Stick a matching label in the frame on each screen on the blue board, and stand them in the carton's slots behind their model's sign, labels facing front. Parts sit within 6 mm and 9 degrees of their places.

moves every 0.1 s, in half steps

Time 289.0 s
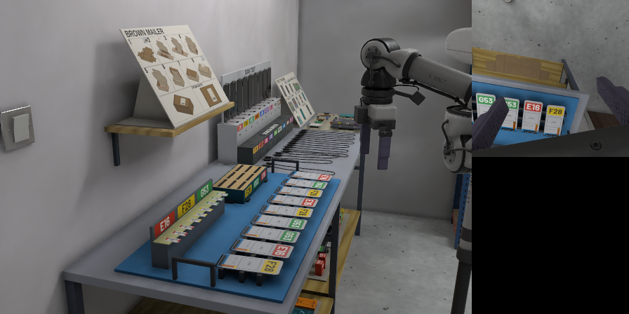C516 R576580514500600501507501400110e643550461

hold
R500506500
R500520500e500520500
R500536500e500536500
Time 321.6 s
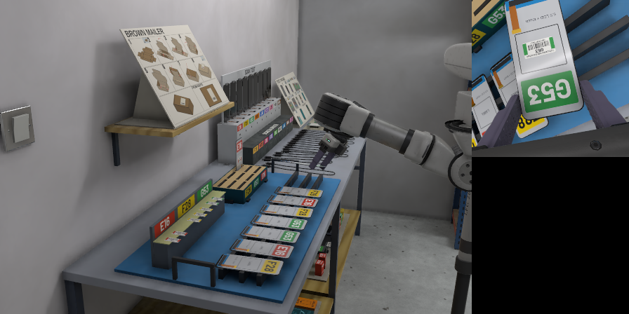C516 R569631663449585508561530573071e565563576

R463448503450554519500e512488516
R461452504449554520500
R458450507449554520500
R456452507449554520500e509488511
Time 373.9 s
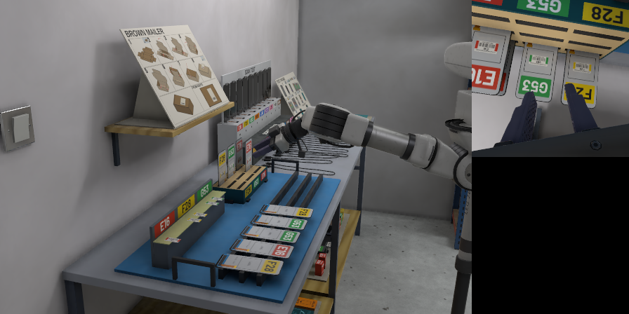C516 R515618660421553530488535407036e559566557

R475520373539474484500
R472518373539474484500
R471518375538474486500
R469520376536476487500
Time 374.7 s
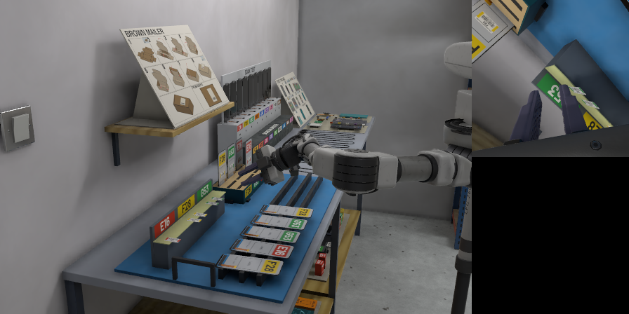C516 R503625610420552531526576441023e565582506

R456518379535478488500
R455518381533478490500
R453518382532478488500
R454518386531480489500
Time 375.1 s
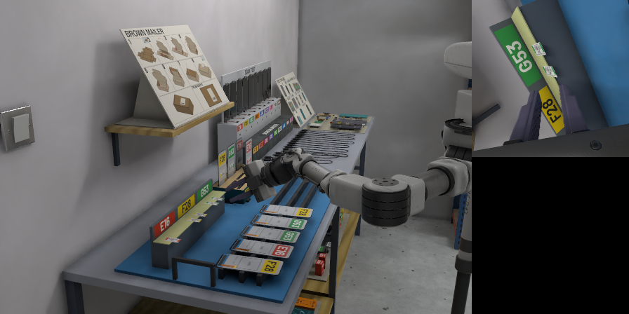C516 R494628586420551530541585465023e576593487

R455518396529482491500
R452522423523484493500
R450526451516488494500
R459526480
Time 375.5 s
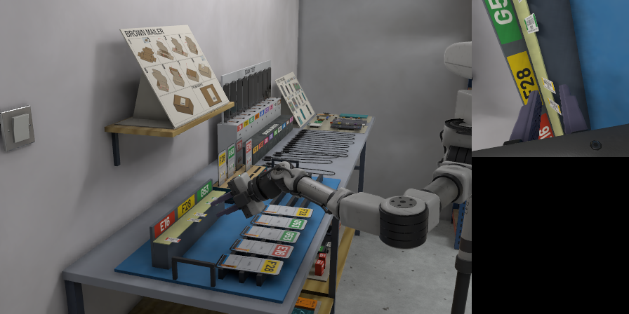C516 R484633572419551530547586482023e584601480

R469520498504498499500
hold
R494502502500500500500
hold
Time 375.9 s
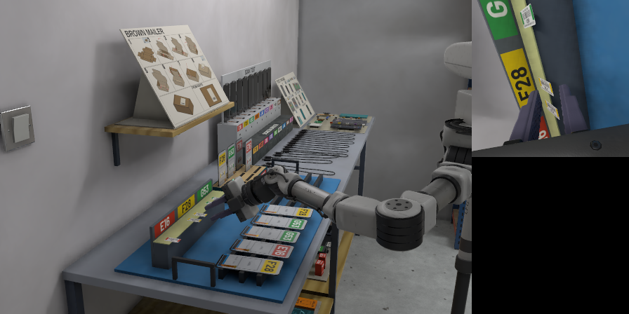C516 R481635572419550530548586483023e583603482

hold
R490504504
R482508507
R478510508
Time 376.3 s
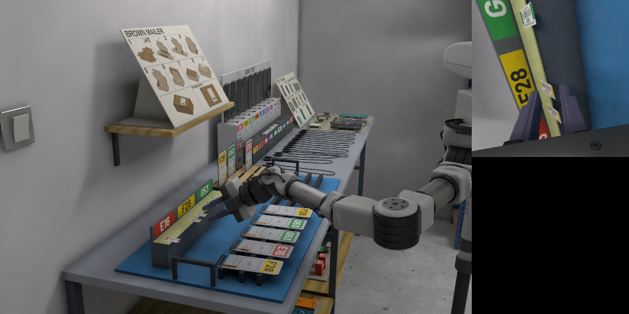C516 R479636573419551530548586483023e581603483

R480508507500500500477
R485504505
hold
hold
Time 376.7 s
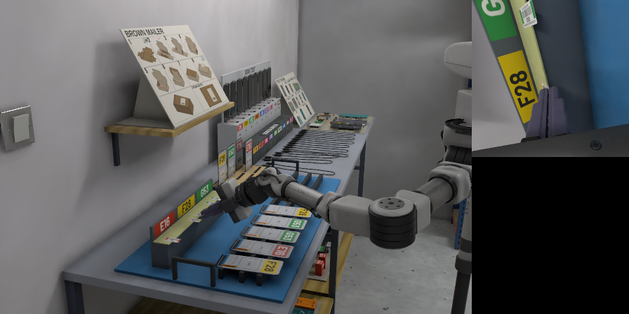C516 R477637574419551530548586483000e580603485

hold
hold
hold
R498494501
R496484501
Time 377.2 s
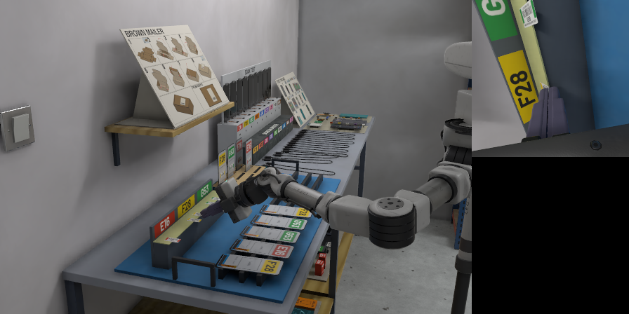C516 R476637574419551530548586483000e579603485

R496470501499500498500e493470504
R502466499498498494500e494454500
R522466494495496485500
R540472492493490474500
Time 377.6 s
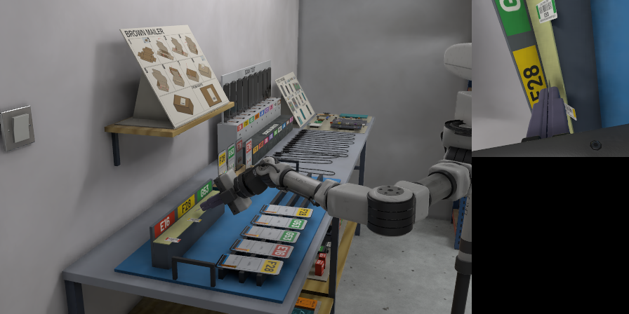C516 R477631573421555528552584482000e578595485

R561478500491480463500
R575490517492468454500
R583500534495456449500
R587506546498446449500
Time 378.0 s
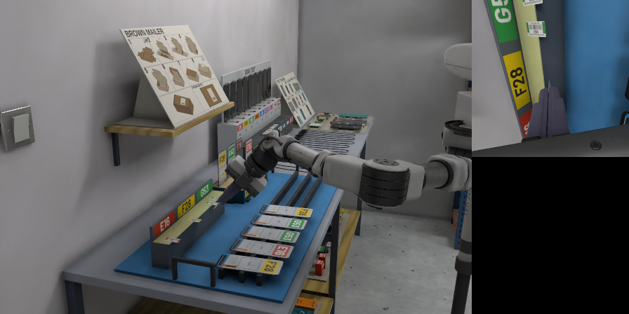C516 R491628575437577511577564492000e574582491

R593510552502438453500
R594510553503434461500
R593512552505430469500
R590510552507426475500
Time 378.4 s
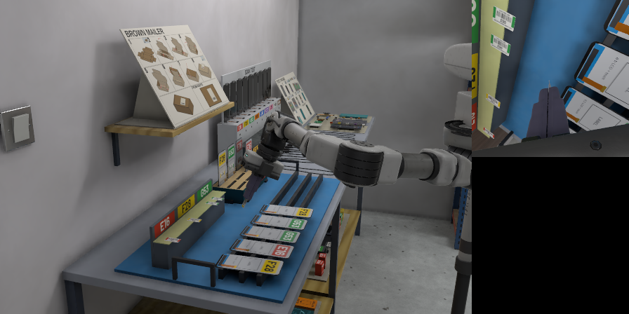C516 R510630586462592490586540531000e565577508

R587510552508424482500e474488568
R586510550507424486500e481470564
R583510547506426489500e490454559
R579512545508428491500e492470552
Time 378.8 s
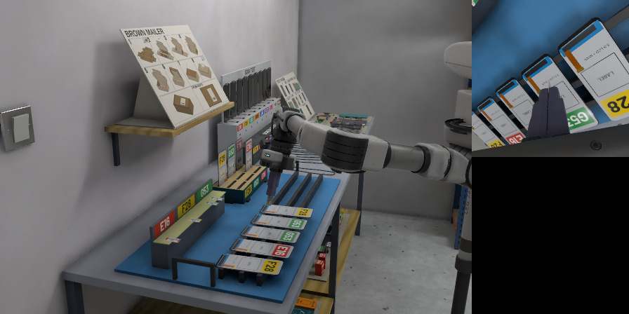C516 R527632596480596479562529573000e561572521

R564518537508436493500
R546526526506448495500
R525530513502466496500
R511526506500480497500
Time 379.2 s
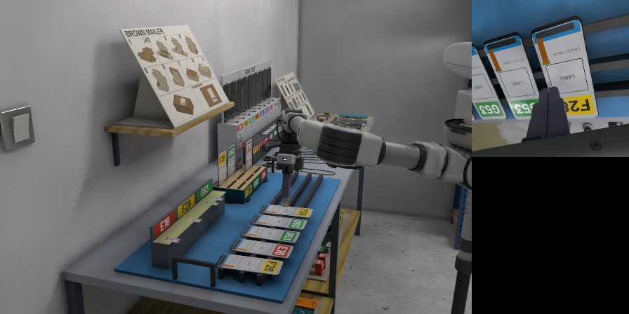C516 R537636602492597477532524592000e559573527

hold
R500506500
hold
hold
R500510500
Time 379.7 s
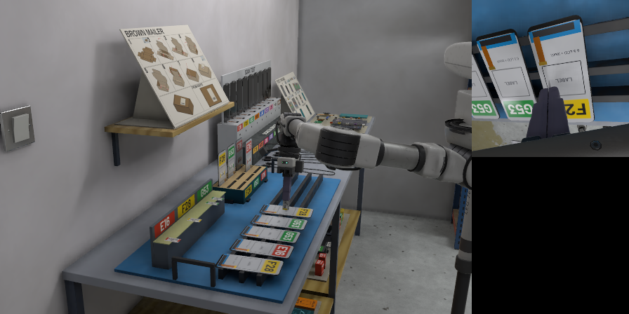C516 R538638602494597477529524593000e559574527

R498518501504500499500
R502520509513500497500
R504518517523500493500
R506522519536500490500
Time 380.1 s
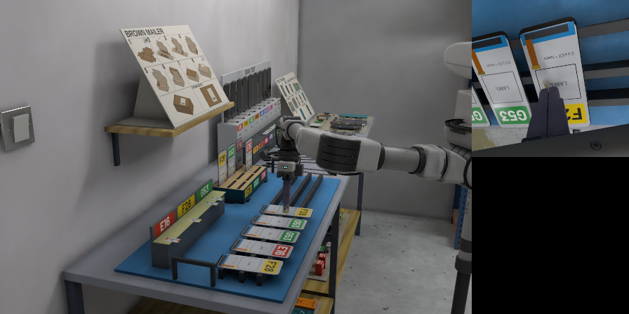C516 R538642604496599485529516594000e559577524

R505524515546500486500
R502522509546500486500
R501518504539500487500
R500514503525500492500
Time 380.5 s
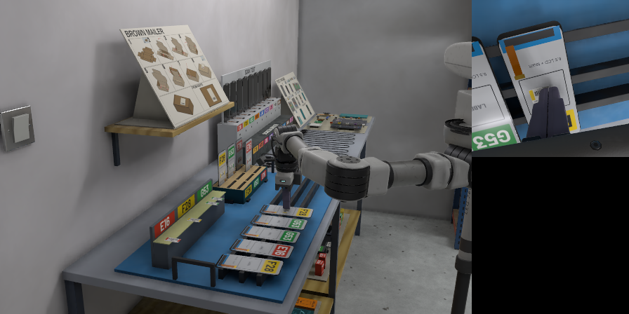C516 R539646606505599515529484594000e562590511

R501512502513500497516
R501512504
hold
R504508507
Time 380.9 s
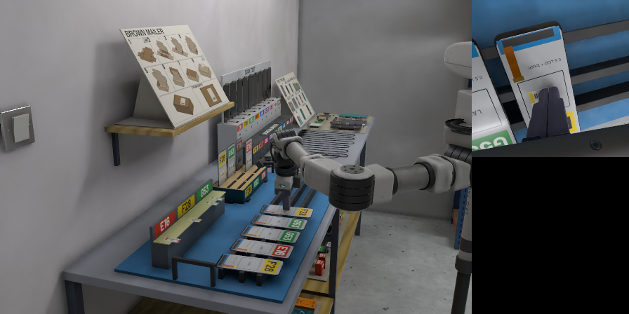C516 R539647606506598521529478593000e563592508

R504506510
R502504509
R504504507
R501498504493500501500
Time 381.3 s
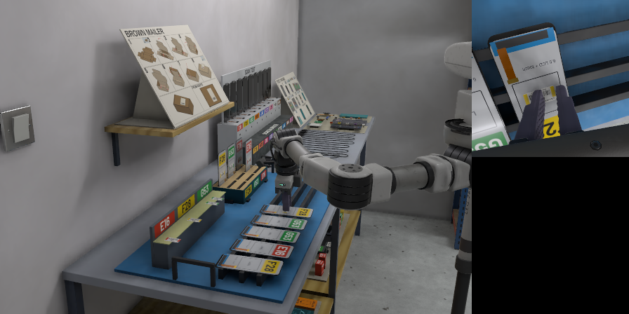C516 R539647608506598521529478593016e563592510

R500494500484500503500
R496496490475500508500
R496500480471500509500
R494510481477500507500
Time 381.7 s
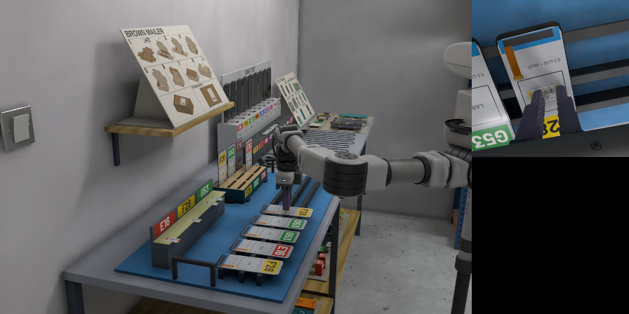C516 R539646606502600506529494595016e561586515

R496514490
R499512496496500501500
hold
R500496500
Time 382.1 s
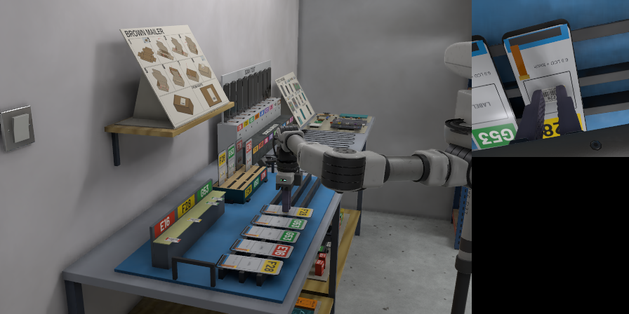C516 R539648605501600501530499596016e560585517

R504484499501500502500
R515478495504500510500
R529480491506500519540
R542488487509500529540e519486455
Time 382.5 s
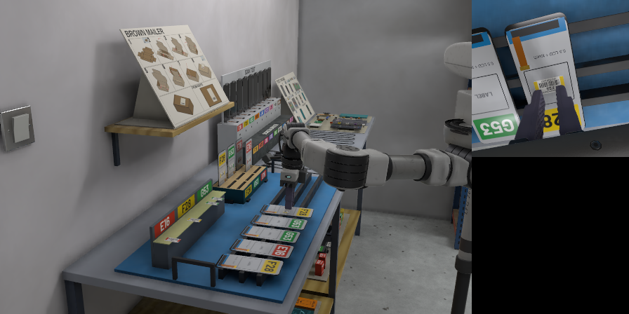C516 R542644604494600502530499596016e561582514

R551492485513500539540e523486451
R554498483514500546540e523488453
R552504484512500545540e518490463
R539506490510500533540e511490480
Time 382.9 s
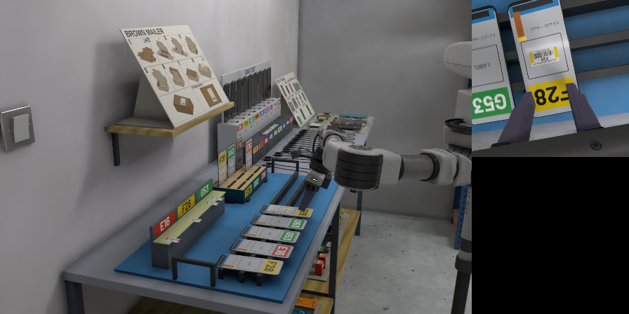C516 R552643601465593511530499596047e566579504

R525506492508500522532
R510502496
hold
R500500500500500500500
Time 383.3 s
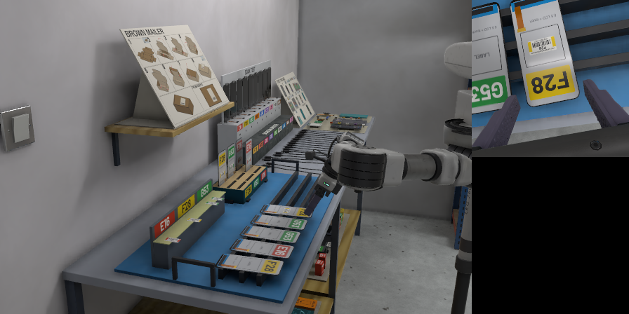C516 R555644600456589515530499596079e567579503

hold
hold
R497508503
R494516502
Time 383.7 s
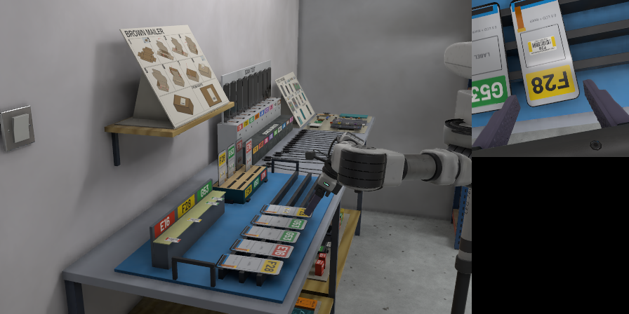C516 R555644600456588515530499595079e567579503

R493522504
R490520504
R490520504
R491516502498500501489
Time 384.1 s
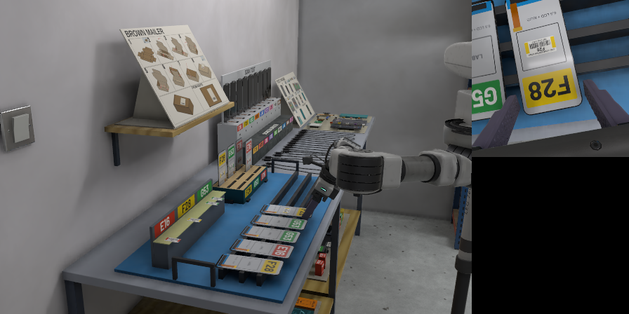C516 R553648601456589515530499595079e566581504

R496510501
hold
hold
hold
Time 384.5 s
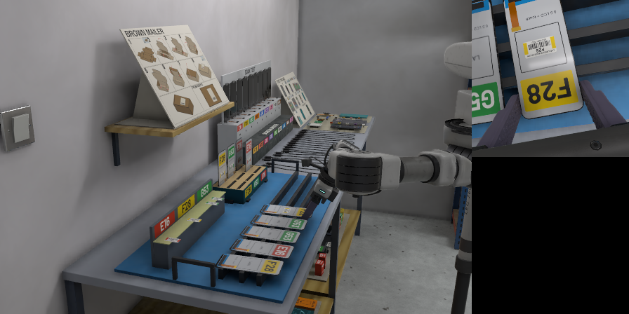C516 R553650601456588514530499595071e566582504

R500500500500500500496
R500498500500500500496
R500488500500502500500
R498472501497504500500
R500452503491508502500
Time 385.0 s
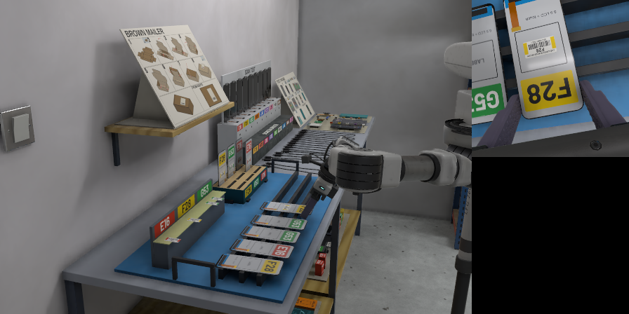C516 R553646601456589514531500595071e566580504

R497438505485514505500
R491434514474526509500
R486438520464538513500
R481444527455548515500
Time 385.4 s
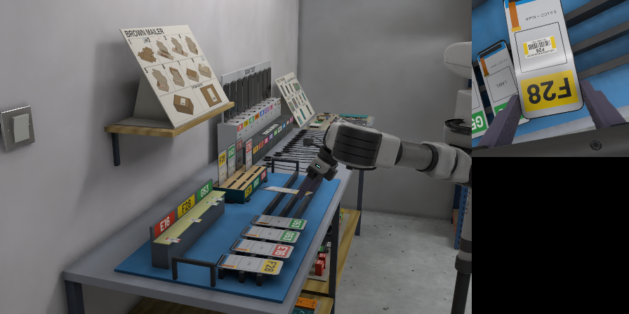C516 R551633604452587506550522584071e565568511

R480446528451552516500e488462563
R478448530449554518500e490472564
R478452532449554518500e489482560
R475452532449554518500e493480556
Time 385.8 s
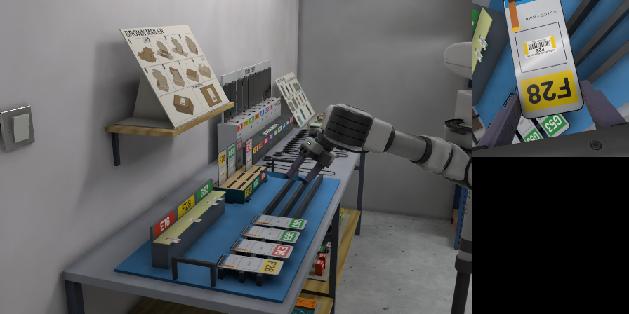C516 R546623610442581496571553547071e563561523

R472454535449554518500e499472551
R466454537449556518500e501476547
R463456540448556519500e499486541
R460462543449554518500e500486537
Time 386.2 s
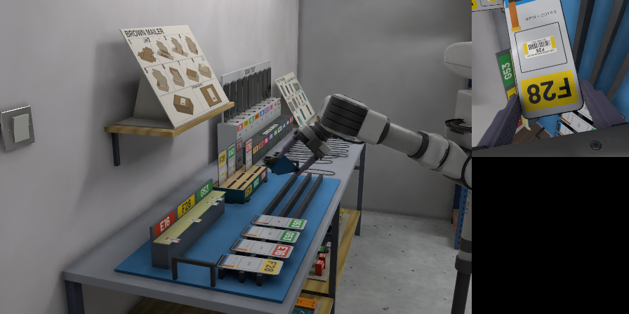C516 R539614618430571493571570495071e563557533

R456466544449554518500e498496534
R453466546449556518500e494510527
R448472547449556518500e491518521
R447474549448556519500e490522516
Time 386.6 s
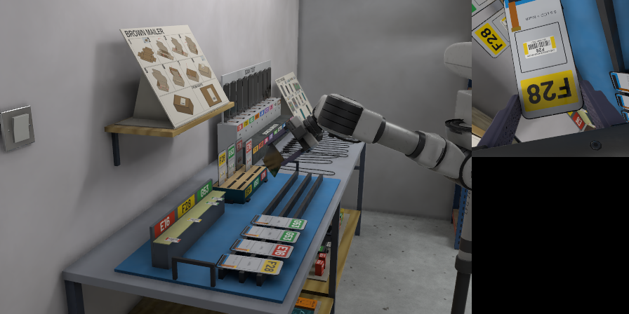C516 R528608627420560499551567445071e562558539

R445476550448554519500e489524512
R442478553449554518500e492520512
R439480555449556518500e495514510
R437484555449556518500e495512507
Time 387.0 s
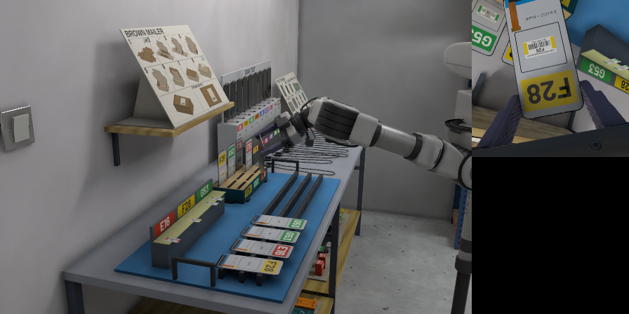C516 R518604637415552509520548414071e560562542

R432488556449556518500e499502508
R428496557451554516500
R428502557453550517500
R434510549461542513500
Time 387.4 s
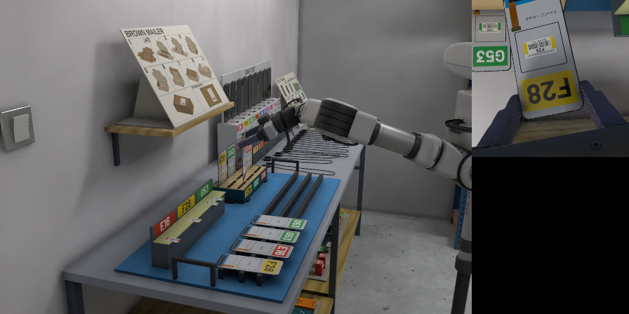C516 R502604649416548525478511403071e560561545

R443514539471532509500
R459516525484520506500
R472514516
R485510507497502500500
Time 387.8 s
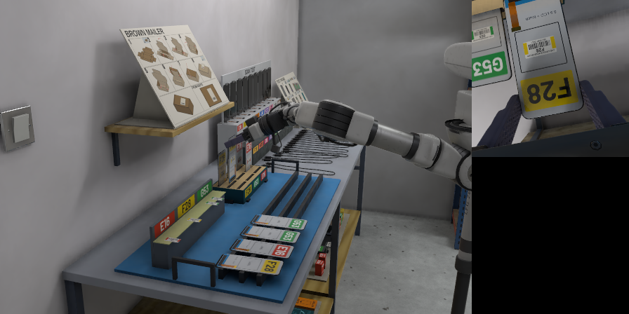C516 R494607654417547530466500406071e560563549

hold
R500500500500500500500
R502500499
hold
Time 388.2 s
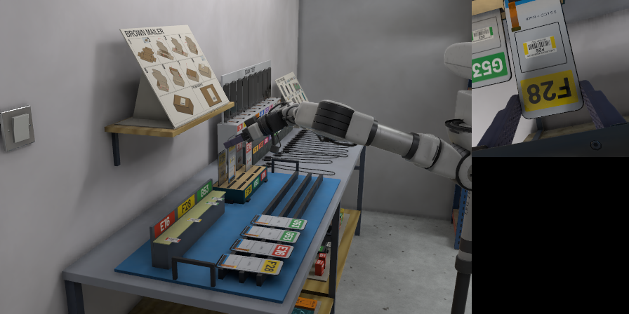C516 R494607654417548530466500406071e560563549

R499502498
R500508500
R500518500502502499500
R500528500
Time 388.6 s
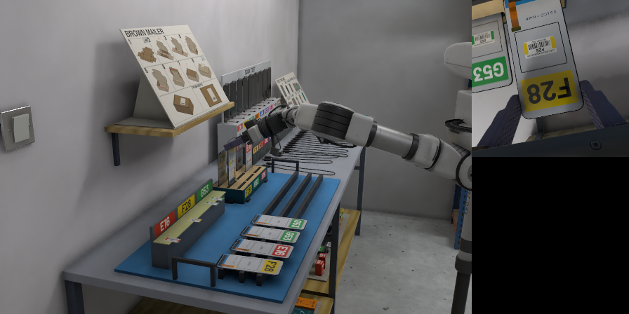C516 R494610654418548531465500406071e559564549

R499534498
R500536500
R501534502
R500530500
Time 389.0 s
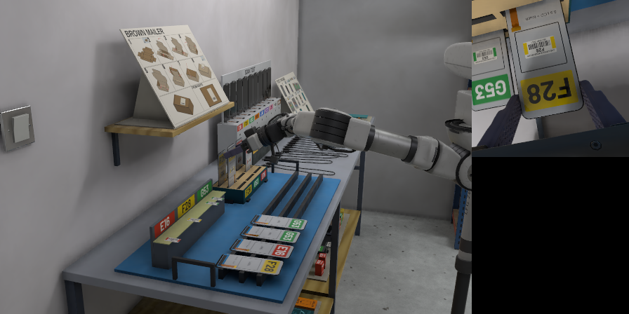C516 R494616654418548531465501406071e558568549

R500526500
R500522500
R500518500
R500510500
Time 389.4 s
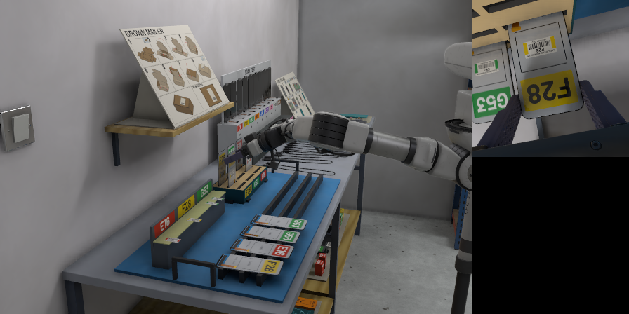C516 R494621654418548531465501406071e558570549

hold
hold
R500502500500500500510
R500502500500500500505
hold
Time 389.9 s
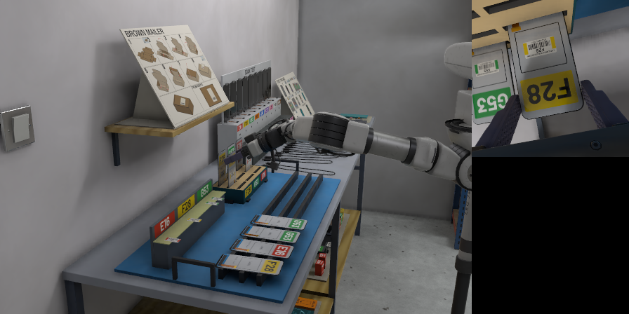C516 R494621654418548531465500406074e558570549

hold
hold
hold
R506496498499500498500
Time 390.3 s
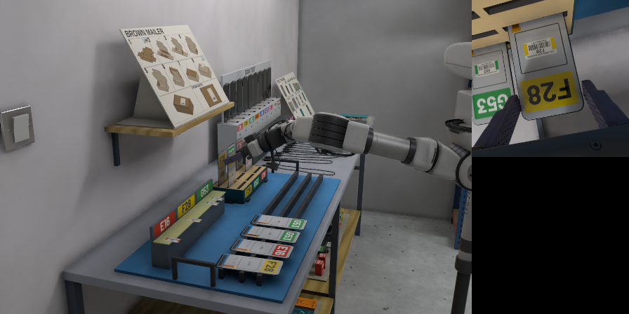C516 R494621654418548531465500406076e558570549

R515492493
R531482487500500494500
R547474478499498490500
R552474468505494488500
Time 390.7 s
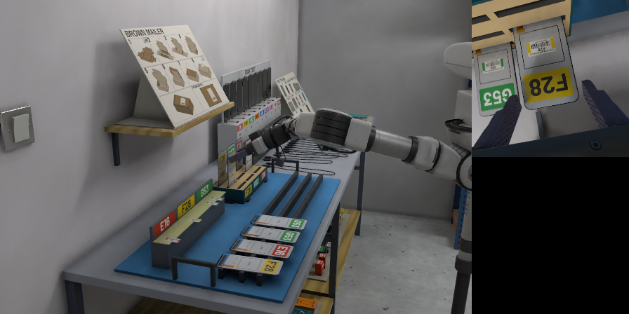C516 R500618652420551531465501406076e559567546

R541486459518488487500
R525504446532478485460
R512516434545470482460
R507524425554466480460
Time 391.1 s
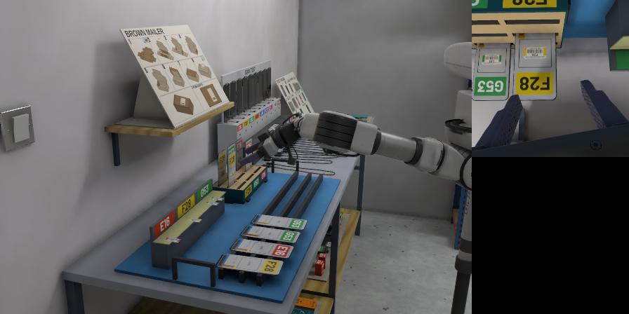C516 R506617641421553530480524405066e559568535

R503526418558462479460e499578411
R499528416561460479472e506584410
R495530415563460477500e515592410
R488530415564460479500e523590414
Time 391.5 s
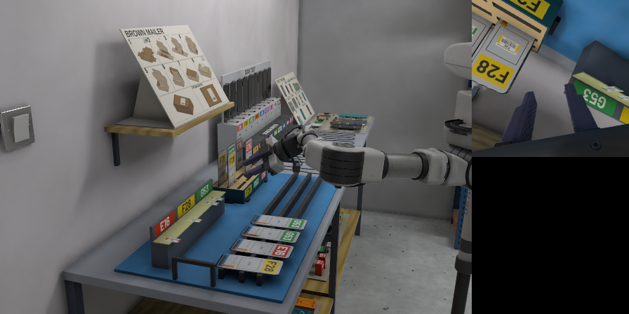C516 R506622625421552531511562423035e560584516

R479532415561460479500e531596417
R472534416560462480500
R467532420557462480500
R462534435549468484500
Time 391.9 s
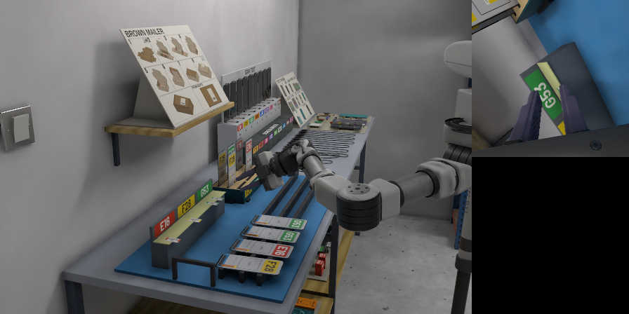C516 R502628608420551531538584462024e568604501

R455532457536476487500
R456530480522486492500
R465524496510492496500
R477516504
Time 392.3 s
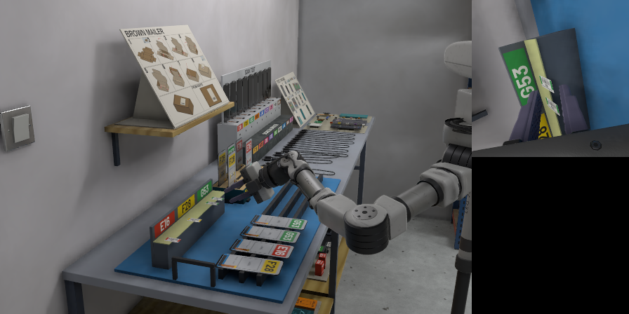C516 R493634602419550530548586483024e571614500

hold
hold
hold
R490502504
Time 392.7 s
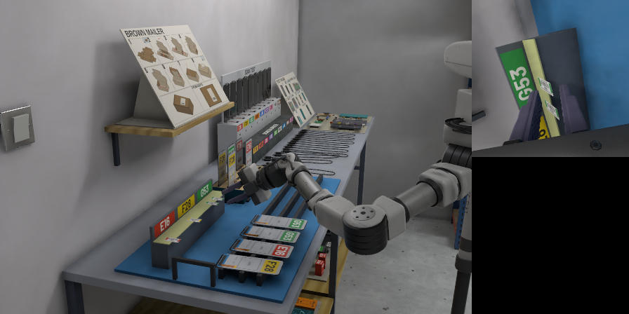C516 R492635602419550530547586483024e571614500

R482506507
R478508508
R481506509500502500476
R487504503
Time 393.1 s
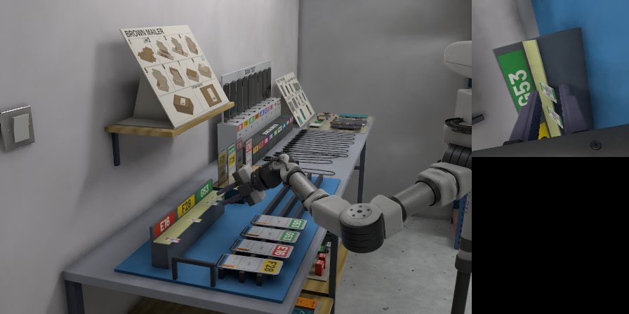C516 R488637604419550531547586483024e569614503

hold
R500500500
hold
hold
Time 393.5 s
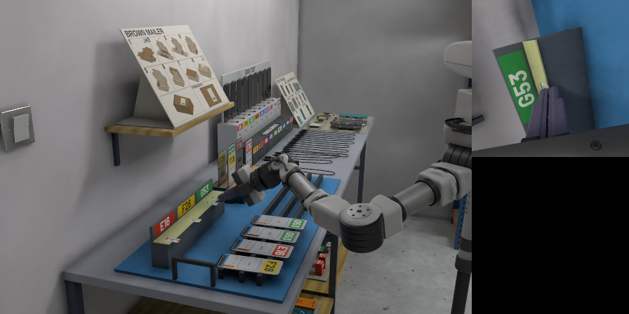C516 R488637604419550531547586483000e569614503

hold
R497492500
R496482501
R496472501499498498500
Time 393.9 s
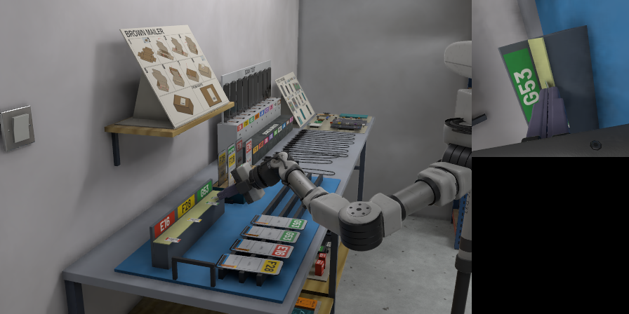C516 R487634604419550531547586483000e569613503

R501470502499498496500
R518470493495496485500
R537472484493492474500
R553480478491480463500
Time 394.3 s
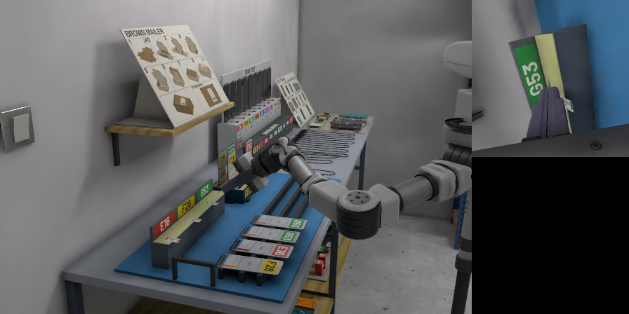C516 R492628602425561525559579482000e567606503

R561488473493468453500
R563498472495456449500
R559504467497448447500
R559510467499440453500
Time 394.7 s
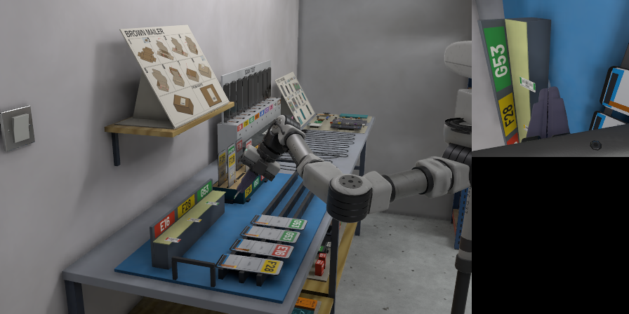C516 R504628596447585503585553503000e563599510

R561510466503436461500e487464527
R559510467505432469500
R558510466506428476500
R558512469507426481500
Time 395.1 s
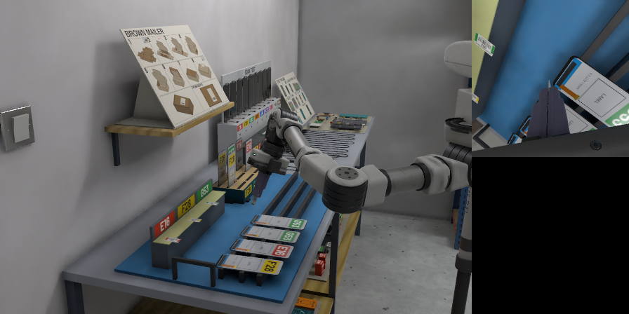C516 R516630589468594486582535546000e561596514

R556510470507426486500
R553510470506426489500
R552512471508428491500
R541520475506436492500
